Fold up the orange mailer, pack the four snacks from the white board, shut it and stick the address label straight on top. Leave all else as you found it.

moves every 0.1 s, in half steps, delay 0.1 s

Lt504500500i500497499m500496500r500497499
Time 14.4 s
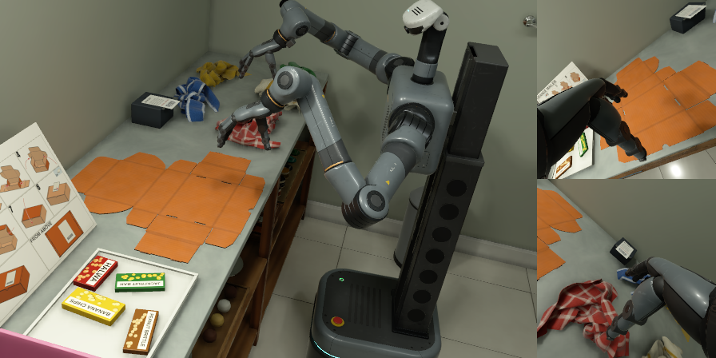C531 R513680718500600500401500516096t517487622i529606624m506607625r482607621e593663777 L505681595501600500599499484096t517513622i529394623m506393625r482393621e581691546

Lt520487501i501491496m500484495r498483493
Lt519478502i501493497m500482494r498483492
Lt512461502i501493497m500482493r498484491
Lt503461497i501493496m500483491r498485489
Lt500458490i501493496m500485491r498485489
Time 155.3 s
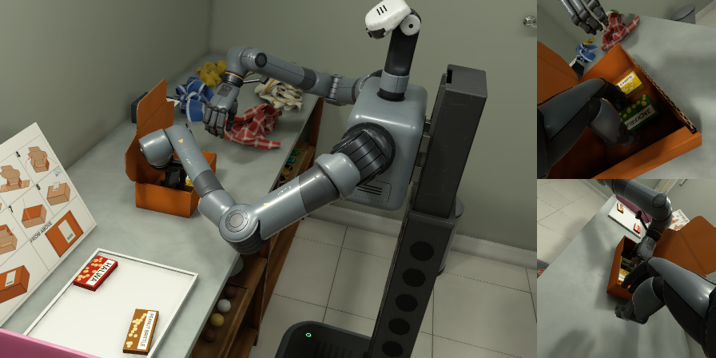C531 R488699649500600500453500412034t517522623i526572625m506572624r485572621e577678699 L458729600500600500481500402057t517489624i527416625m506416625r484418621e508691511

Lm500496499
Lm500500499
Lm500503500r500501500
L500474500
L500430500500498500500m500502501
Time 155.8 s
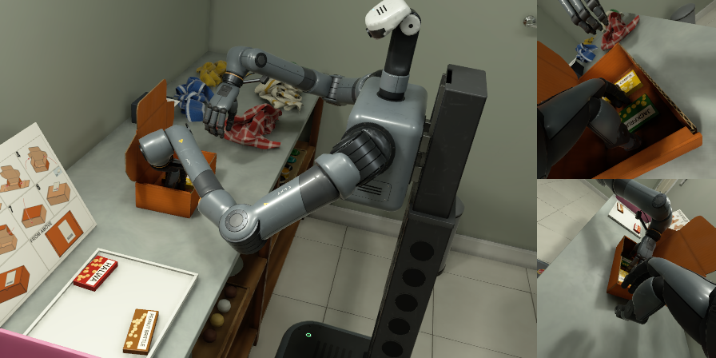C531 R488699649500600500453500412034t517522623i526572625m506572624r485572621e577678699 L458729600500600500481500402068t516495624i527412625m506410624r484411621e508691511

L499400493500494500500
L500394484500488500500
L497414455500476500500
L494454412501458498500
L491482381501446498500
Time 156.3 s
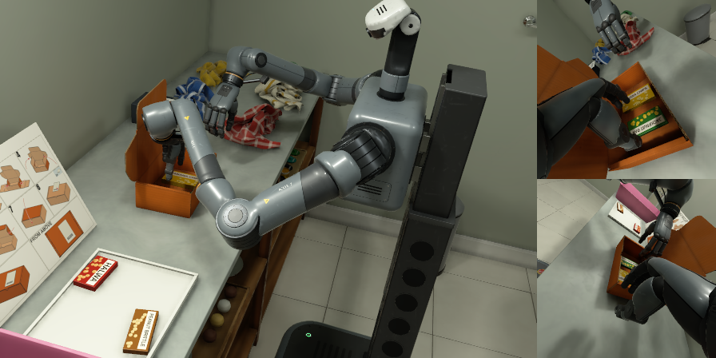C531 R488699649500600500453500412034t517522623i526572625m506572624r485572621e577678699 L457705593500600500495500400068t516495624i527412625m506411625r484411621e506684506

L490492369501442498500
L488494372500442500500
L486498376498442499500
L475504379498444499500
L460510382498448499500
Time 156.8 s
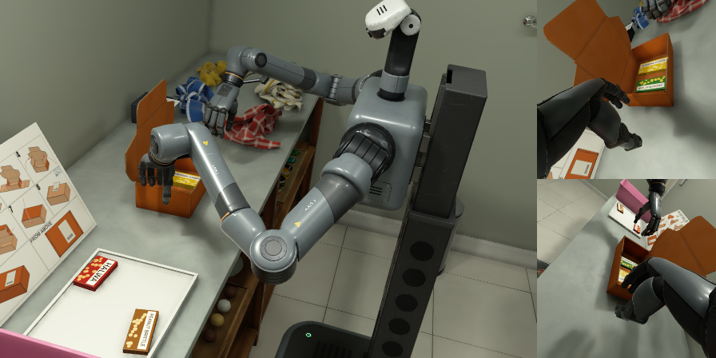C531 R488699649500600500453500412034t517522623i526572625m506572624r485572621e577678699 L454703559500600500548501412068t516495624i527412625m506411625r484411621e524684480

L446516383499448497500
L438520388501450498500
L438522393500452500500
L439522391497452501500
L439520391497452501500
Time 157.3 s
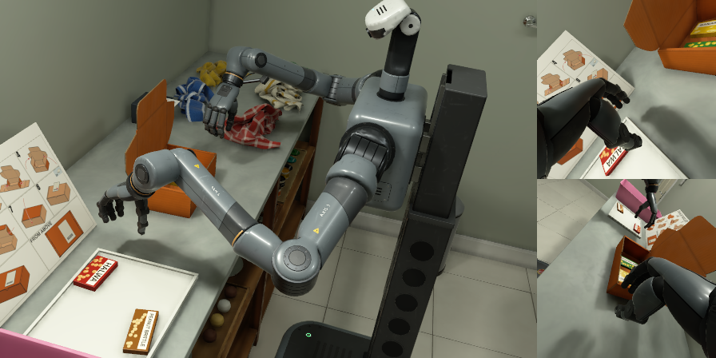C531 R488699649500600500453500412034t517522623i526572625m506572624r485572621e577678699 L440708528500600501583500444068t516495624i527412625m506411625r484411621e534683472

L439522391498452499500
L452518417500462500500
L477510460499482502500
hold
hold
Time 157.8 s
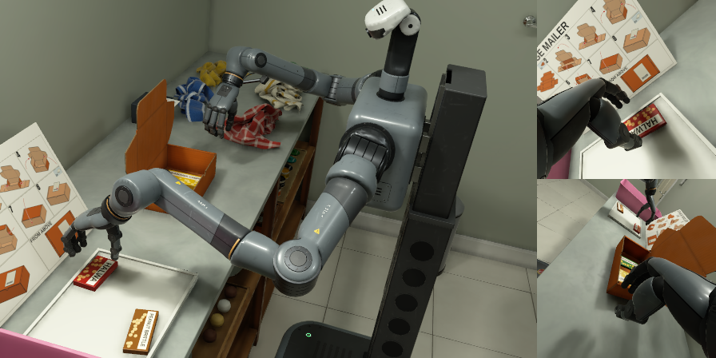C531 R488699649500600500453500412034t517522623i526572625m506572624r485572621e577678699 L429711507500600500596500471068t516495624i527412625m506411625r484411621e535682472

hold
L499500502
L497504501
L499528502500496500500
L498554504500494500500
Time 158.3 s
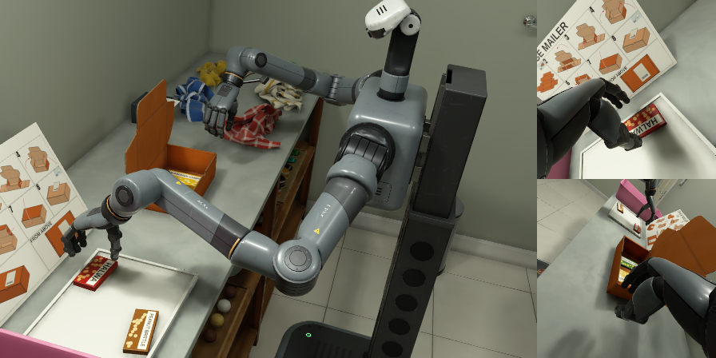C531 R488699649500600500453500412034t517522623i526572625m506572624r485572621e577678699 L428712508500600500596500472068t516495624i527412625m506411625r484411621e534683472

L498560504
L500550500
L511532497
L521518495
L523512495
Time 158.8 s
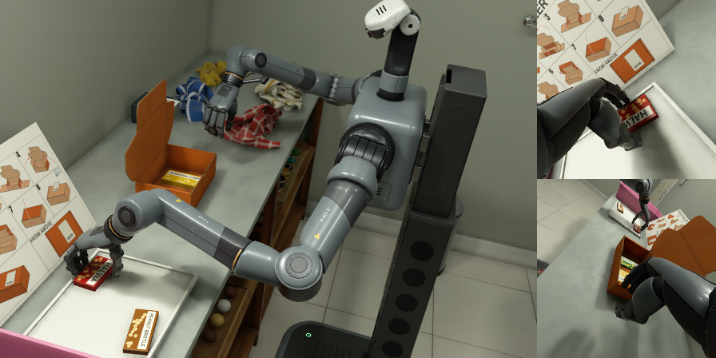C531 R488699649500600500453500412034t517522623i526572625m506572624r485572621e577678699 L430725508500600500596500474068t516495624i527412625m506411625r484411621e537687473

L522512494m500501500
L515512494
L506512497
Lm500503500
Li500502500
L503510499m500503500
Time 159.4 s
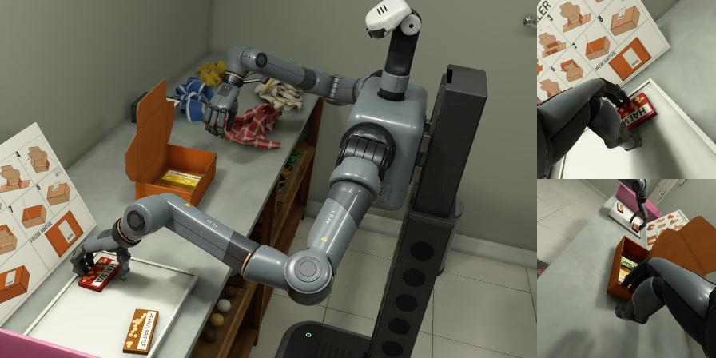C531 R489699649500600500453500412034t517522623i526572625m506572624r485572621e577678699 L433725507498600500596502474069t516495624i527410625m506410624r484411621e541688472

L501504498i500502500m500503500
L498500499
L496500500i500502501m500503500
L495504502i500502501
L496508503
L497510501
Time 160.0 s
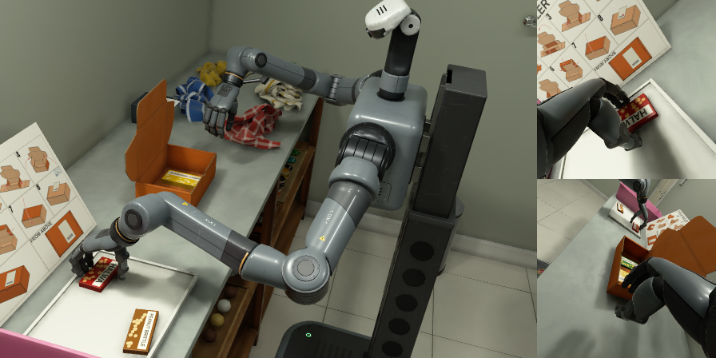C531 R488699649500600500453500412034t517522623i526572625m506572624r485572621e577678699 L432725507499600500596500474067t516495624i527412625m506412624r484411621e540688472

Li500500499
L500500500i500499499m500499500
hold
Lm500498500
Li500499500
hold
L500498500
hold
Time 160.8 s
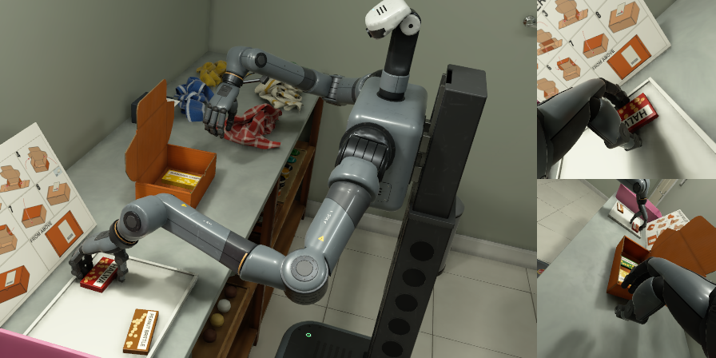C531 R488699649500600500453500412034t517522623i526572625m506572624r485572621e577678699 L432727507500600500596500474068t516495624i527412624m506411624r484411621e540688472

L500498500
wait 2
Lt500495500i499507500m500506500r501506500
L503500499t500489500i499512500m500511500r501512500
Lt500489500i499507500m500511500
L503500499t500496500m500501500r500505500
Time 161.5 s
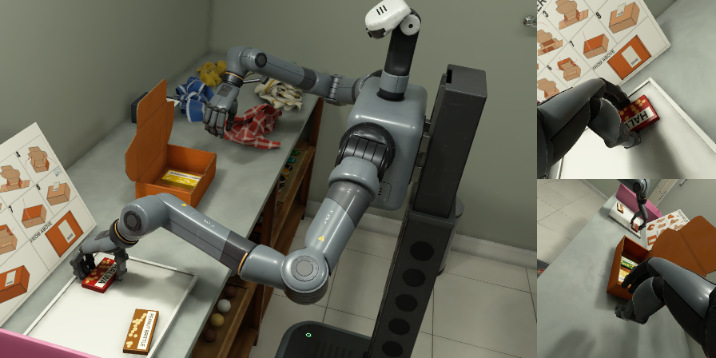C531 R488699649500600500453500412034t517522623i526572625m506572624r485572621e577678699 L432727507500600500596500474053t516489624i527420625m506419624r484419621e540688472

L503498499t501490499i500504500m500499500r500501500
Lt501483498i499509499m500502499r500502500
Lt501483498
L502500501t501482497i499513498m500507499
Lt501482497
hold
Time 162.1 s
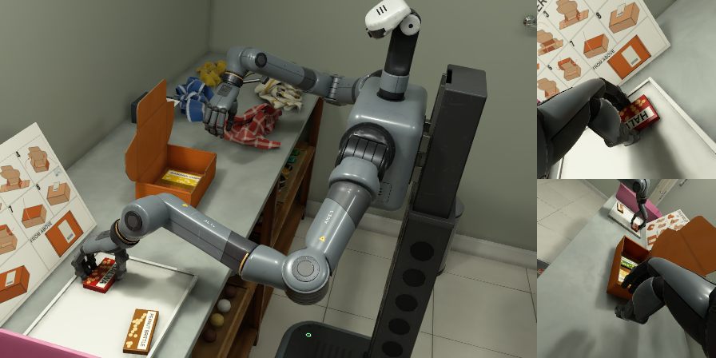C531 R488699649500600500453500412034t517522623i526572625m506572624r485572621e577678699 L432726507500600500596500474050t517486623i527420624m506420624r484420621e540688472

Li499512499
Lr500503500
L500492500
L500452500
L505414507500504500500
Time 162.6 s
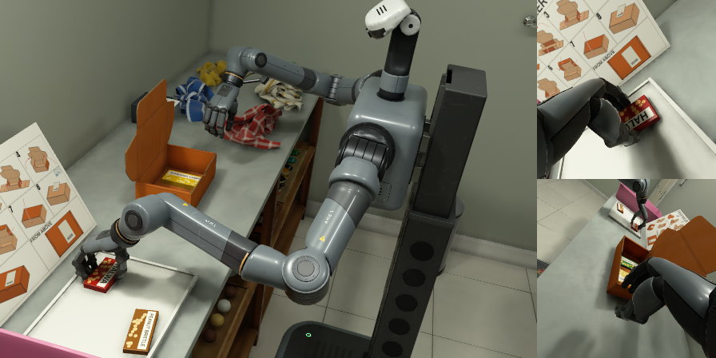C531 R488699649500600500453500412034t517522623i526572625m506572624r485572621e577678699 L433725507500600500596500474050t517487623i526421625m506420624r485421621e540688472

L522412539500522500500
L538434576500540500500
L551458599500552500500
L555472611500560500500
L556478613500562500500
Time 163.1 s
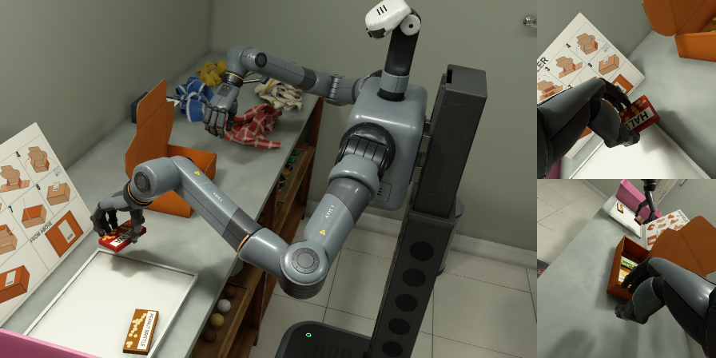C531 R488699649500600500453500412034t517522623i526572625m506572624r485572621e577678699 L441707524499600500584500445050t517487623i526421625m506420624r485421621e538682470

L557480616501562498500
L555482615501560498500
L551482619500558500500
L540488622500552500500
L531494627501546498500
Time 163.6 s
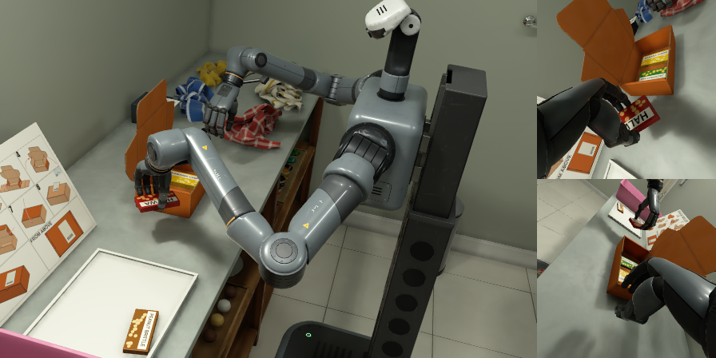C531 R488699649500600500453500412034t517522623i526572625m506572624r485572621e577678699 L455702556499600499542500409050t517487623i526421625m506420624r485421621e528682476

L520500630501540498500
L515502630502536501500
L515500630502534501500
L516500628502534501500
L514502629502534501500
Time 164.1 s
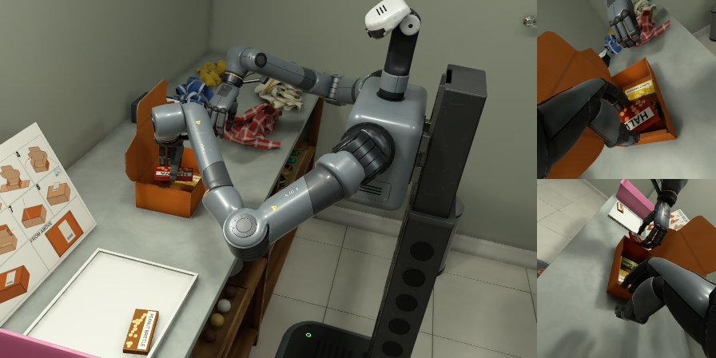C531 R488699649500600500453500412034t517522623i526572625m506572624r485572621e577678699 L460702590500600499507499400050t517487623i526421625m506420624r485421621e510683496

L513506626502534501500
L511524609502530501500
L507546586502522501500
L502570549502512501500
L498586517
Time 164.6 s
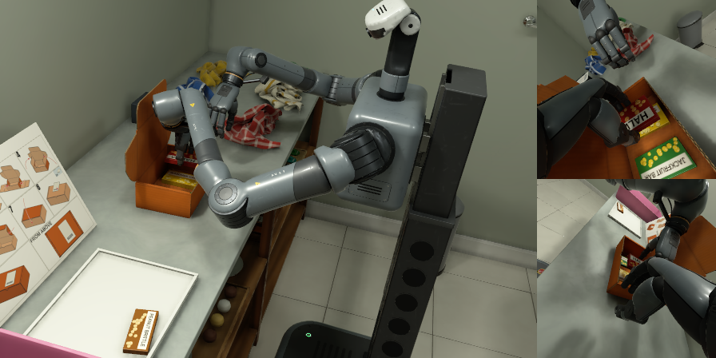C531 R488699649500600500453500412034t517522623i526572625m506572624r485572621e577678699 L462710619500600499480500402050t517487623i526421625m506420624r485421621e501682522

L496578500
L496554498
L499528497
hold
hold
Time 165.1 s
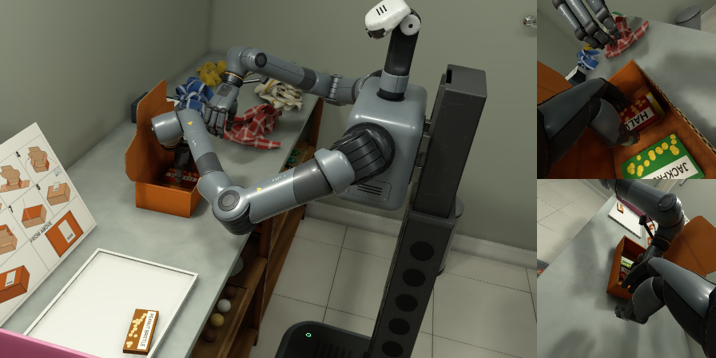C531 R488699649500600500453500412034t517522623i526572625m506572624r485572621e577678699 L462724620500600500480500402050t517487623i526421625m506420624r485421621e504687524

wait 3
L500502500t500490499i500506499m500502499r500502500
Lt500499500i500501500m500501500r500501500
Lt500501500i500499500m500499500r500499500
Lt500501500i500498500m500498500r500498500
Lt500501500i500498500m500497500r500497500
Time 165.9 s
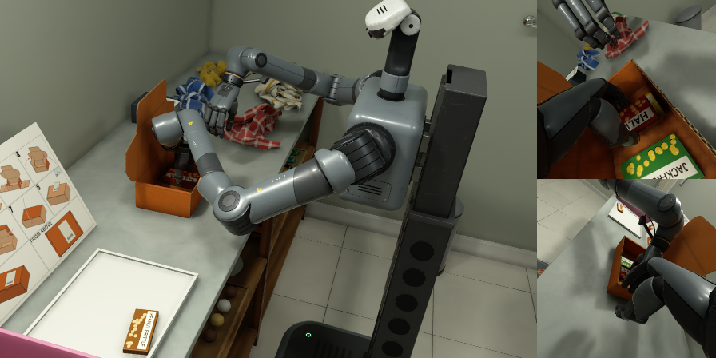C531 R488699649500600500453500412034t517522623i526572625m506572624r485572621e577678699 L462725620500600500480500402053t517489623i527420625m506419624r484420621e504688524

Lt500502500i500497500m500497500r500497500
Lt500508500i501492500m500492500r499491500
Li501492500
Lt500505500
hold
hold
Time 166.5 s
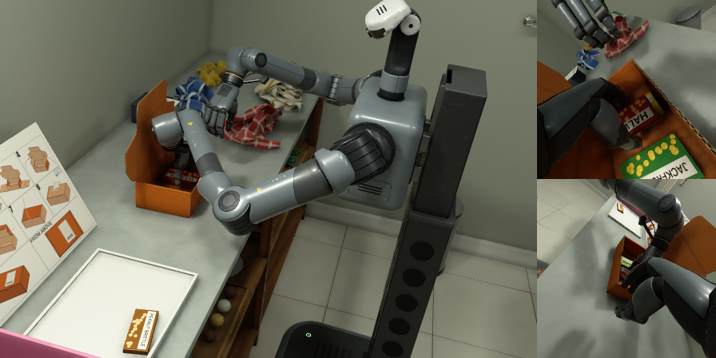C531 R488699649500600500453500412034t517522623i526572625m506572624r485572621e577678699 L462725619500600500480500402070t516497623i527410625m506410624r484410621e504688524

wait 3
L500474500
L500432500500496500500
L499408486500490500500
L498410462500482500500
L493436430501472498500
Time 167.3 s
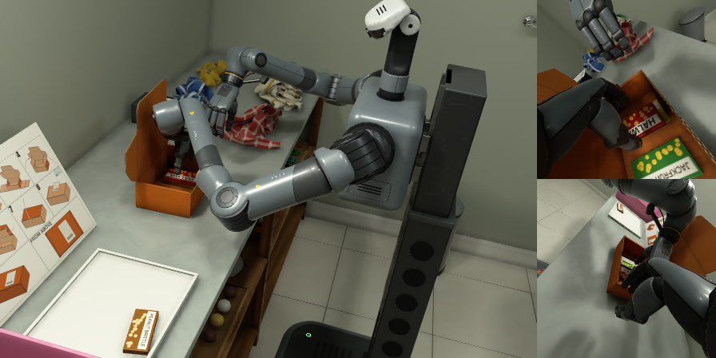C531 R488699649500600500453500412034t517522623i526572625m506572624r485572621e577678699 L462713619499600500484500401070t516497623i527410625m506410624r484410621e502684523

L488468397501460498500
L486490380499454497500
L486498376498454499500
L485496378500454500500
L485496378500454500500
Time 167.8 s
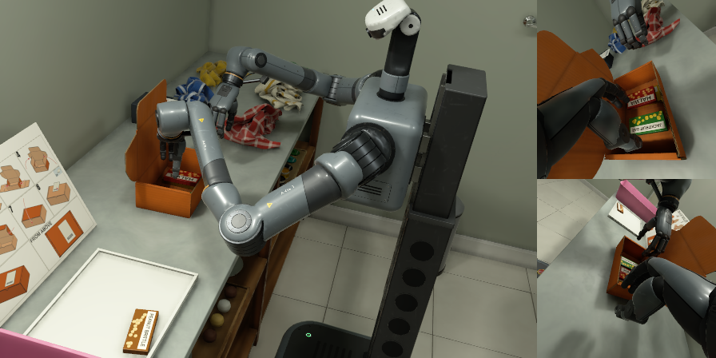C531 R488699649500600500453500412034t517522623i526572625m506572624r485572621e577678699 L459704592500600500520500402070t516497623i527410625m506410624r484410621e510685499

L485496378499454497500
L486498376499454497500
L489500375498456499500
L495504376498460499500
L500508376498462499500e578494445
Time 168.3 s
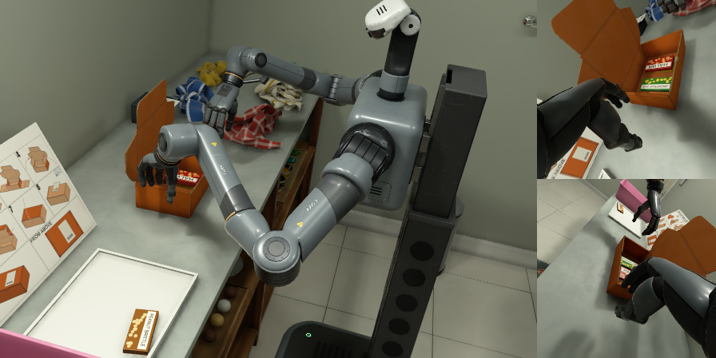C531 R488699649500600500453500412034t517522623i526572625m506572624r485572621e577678699 L456703559500600501559501419070t516497623i527410625m506410624r484410621e527683477

L503512378498464499500e580500455
L504514377498466499500e579502464
L507514376498466499500
L507514376498466499500
L506514373498466499500
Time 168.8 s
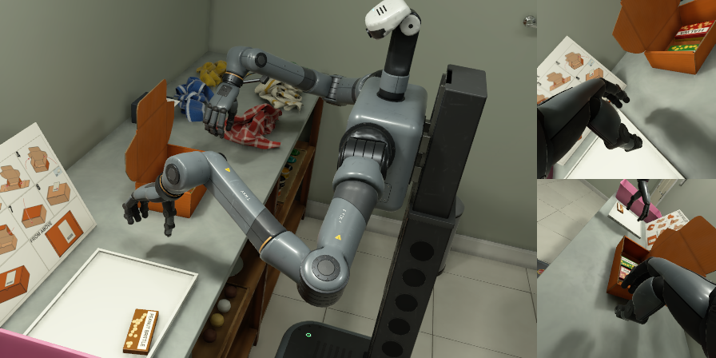C531 R488699649500600500453500412034t517522623i526572625m506572624r485572621e577678699 L457705525500600501583501444070t516497623i527410625m506410624r484410621e549683465

L506514373498466499500
L506514373498464499500
L507514376498464499500
L507516376501466498500
L508516374501466498500
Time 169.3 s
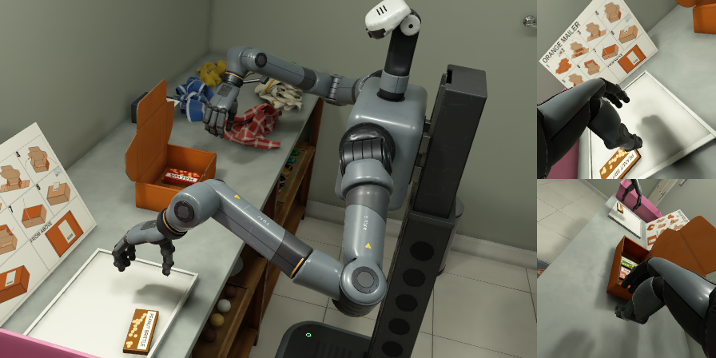C531 R488699649500600500453500412034t517522623i526572625m506572624r485572621e577678699 L459708492500600500596500473070t516497623i527410625m506410624r484410621e566685463

L507516376498466499500
L505512404498474499500
L503506454498486499500
hold
hold
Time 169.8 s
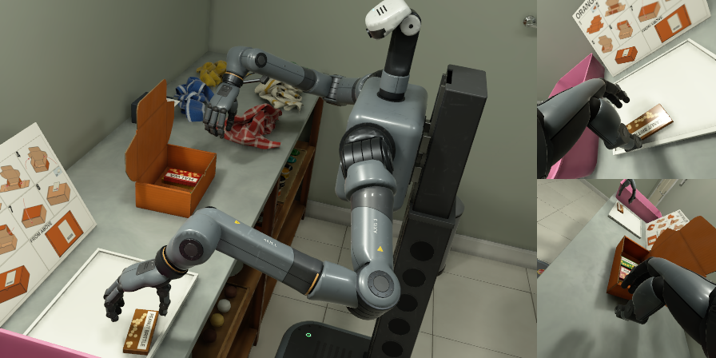C531 R488699649500600500453500412034t517522623i526572625m506572624r485572621e577678699 L461711465500600501600500498070t516497623i527410625m506410624r484410621e571686464

hold
hold
L501524510t500496500i500503500m500503500r500502500
L501546519t501495500i500502500m500501500r500503500
L502552517t501489500i500505500m500503500
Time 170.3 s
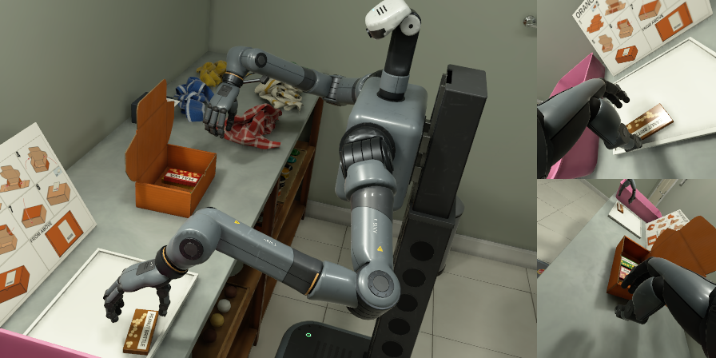C531 R488699649500600500453500412034t517522623i526572625m506572624r485572621e577678699 L461713466500600500600500498069t516496623i527411625m506411624r484410621e572687464

L502546508t500498500i500501500m500501500r500502500
L502544501t500502500i500501500m500502500
L500540500m500501500
L500524500t500502500
hold
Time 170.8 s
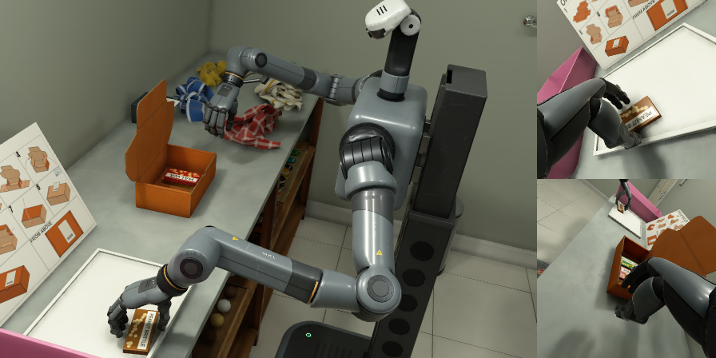C531 R488699649500600500453500412034t517522623i526572625m506572624r485572621e577678699 L461726468501600500600499498062t517492623i527414625m506413624r484413621e574691467

hold
hold
Lt500497500i500503500m500503500r500503500
L500502500t500491500i499508500m500508500r501508500
Lt500498500i500504500m500505500r501506500
Lt500493500i500502500m500501500r500505500
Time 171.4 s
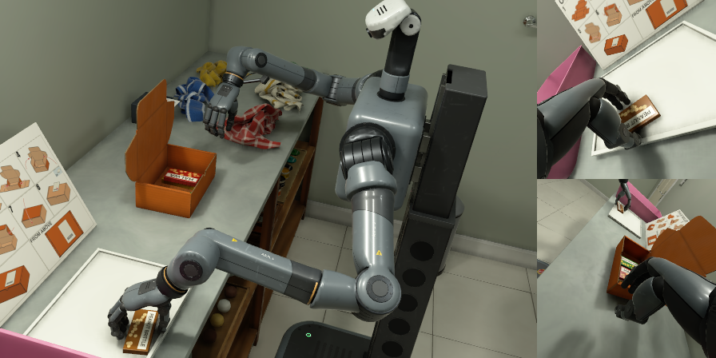C531 R488699649500600500453500412034t517522623i526572625m506572624r485572621e577678699 L461726468501600500600499498058t517492623i527417625m506417624r484417621e573691467

L500502500t501486499i500505500m500502500r500504500
Lt501479498i499509499m500504499
Lt501481497i499510499m500505499r500503500
Li499510499m500506500r500503499
Lt501491499i499507499m500504500
